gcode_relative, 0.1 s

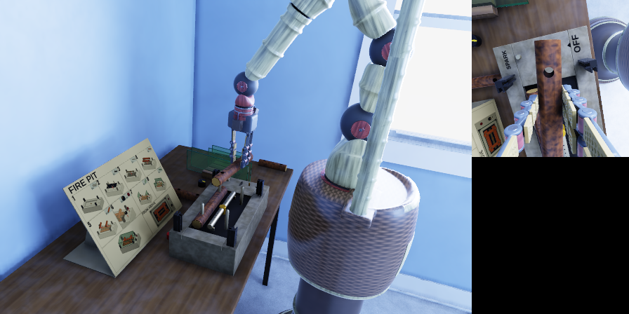R 416 31 240, 1 -2 -100, -100 4 -1, 33. Base. Camera -61 1086 793, 38 -82 -43, -89 -45 8

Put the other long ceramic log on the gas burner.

G91 G1 X-11.9 Y20.0 Z-0.6 A0.4 B0.0 C2.7 S0.5
